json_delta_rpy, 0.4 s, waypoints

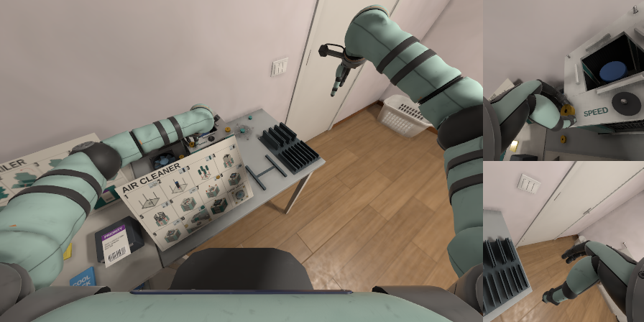R 620 -324 406, -3 0 -100, 84 -54 -3, 69, tips 12 -2 104, 18 80 105, 3 80 105. L 562 206 191, 0 0 -100, -46 -89 0, 17, tips 13 -24 104, 18 -54 105, 3 -54 105. Base. Head 0 52. Camera 79 -2 705, 61 0 -79, 0 -100 0

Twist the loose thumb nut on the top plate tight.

{"right": {"position": {"x": -0.1, "y": 1.0, "z": 0.3}, "rotation": {"roll": -0.1, "pitch": 0.0, "yaw": 0.0}, "thumb": {"thumb_x": 0.1, "thumb_y": -0.5, "thumb_z": 0.2}, "index": {"index_x": 0.0, "index_y": 0.7, "index_z": 0.0}, "middle": {"middle_x": 0.0, "middle_y": 0.7, "middle_z": 0.0}}, "left": {"position": {"x": -0.8, "y": 0.4, "z": -0.5}, "rotation": {"roll": -0.3, "pitch": -0.1, "yaw": -41.4}, "grip": 0.03, "thumb": {"thumb_x": 1.0, "thumb_y": -19.0, "thumb_z": -6.0}, "index": {"index_x": -0.8, "index_y": 11.2, "index_z": -3.7}, "middle": {"middle_x": 0.4, "middle_y": 6.4, "middle_z": -2.0}}, "head": {"pan": 0.0, "tilt": -0.1}}
